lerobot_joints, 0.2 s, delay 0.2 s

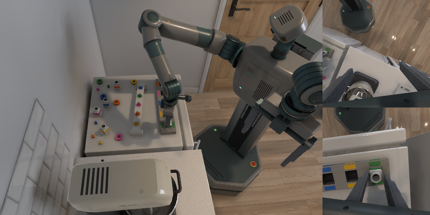R joints 115 41 -124 124 -84 66 -54, 497 -209 921, 0 0 -100, 77 64 0, 42. L joints 146 32 -114 81 -46 106 -135, 538 235 1351, 0 0 -100, 0 100 0, 128. Torso joints 674. Base. Camera 993 278 1940, -41 -45 -79, -77 64 3
{"right_j1.pos": 114.8, "right_j2.pos": 41.1, "right_j3.pos": -124.1, "right_j4.pos": 124.1, "right_j5.pos": -83.6, "right_j6.pos": 65.8, "right_j7.pos": -53.9, "right_grip.pos": 33, "left_j1.pos": 146.0, "left_j2.pos": 32.3, "left_j3.pos": -114.2, "left_j4.pos": 81.3, "left_j5.pos": -46.2, "left_j6.pos": 106.2, "left_j7.pos": -134.8, "left_grip.pos": 100, "t1.pos": 674.5, "forward.pos": 0.0, "left.pos": 0.0, "turn_left.pos": 0.0}

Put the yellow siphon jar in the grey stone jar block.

{"right_j1.pos": 116.9, "right_j2.pos": 41.3, "right_j3.pos": -124.1, "right_j4.pos": 123.7, "right_j5.pos": -81.2, "right_j6.pos": 66.4, "right_j7.pos": -55.4, "right_grip.pos": 33, "left_j1.pos": 146.0, "left_j2.pos": 32.3, "left_j3.pos": -114.2, "left_j4.pos": 81.4, "left_j5.pos": -46.2, "left_j6.pos": 106.1, "left_j7.pos": -134.8, "left_grip.pos": 100, "t1.pos": 674.8, "forward.pos": 0.0, "left.pos": 0.1, "turn_left.pos": 0.0}
